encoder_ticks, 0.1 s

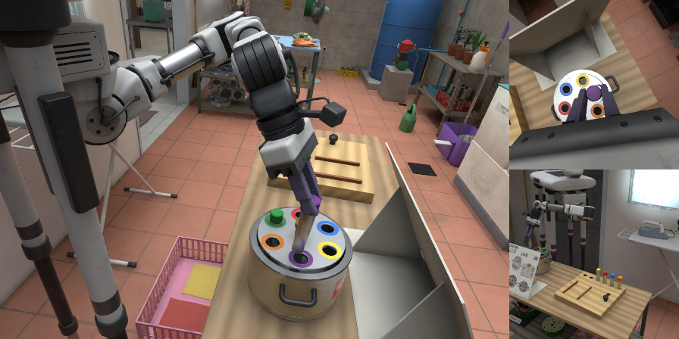R joints 7 108 73 129 91 78 -66, 346 -438 266, 11 -46 -88, -97 -24 0, 26. Torso joints 637. Base. Camera -50 -595 570, 70 48 -52, 60 -80 7
2128,3280,2876,3517,3081,2940,1301,26,637,0,0,2048

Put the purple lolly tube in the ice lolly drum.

2127,3277,2884,3523,3089,2936,1300,16,637,0,0,2048
